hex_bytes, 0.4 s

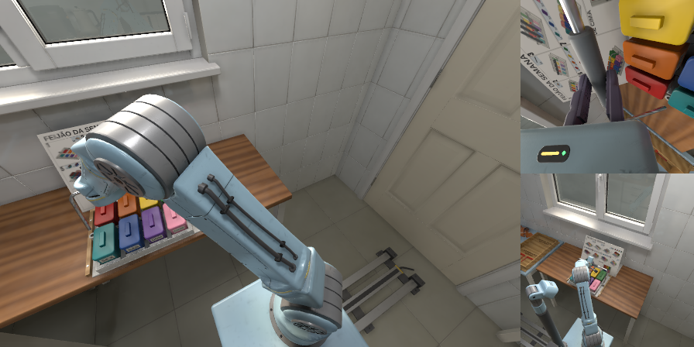R -426 480 428, -35 67 65, 31 74 -59, 21. Base. Camera 661, 0 72 69, 100 0 0

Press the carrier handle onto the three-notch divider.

7858EA8AD8527F27F3FFF800800800
